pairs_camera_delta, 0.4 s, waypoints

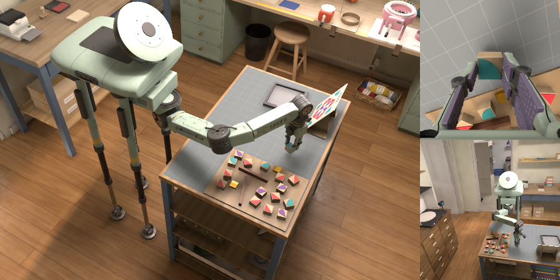R 369 21 1819, -2 66 75, 61 61 -51, 35. Base. Camera 1455, 2 -66 -75

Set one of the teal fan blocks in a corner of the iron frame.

position x=+2 y=-108 z=+94 rotation rx=-0.2 ry=+12.4 rz=+14.6 grip=-4 | base forward=+0 left=+0 turn_left=+0.0
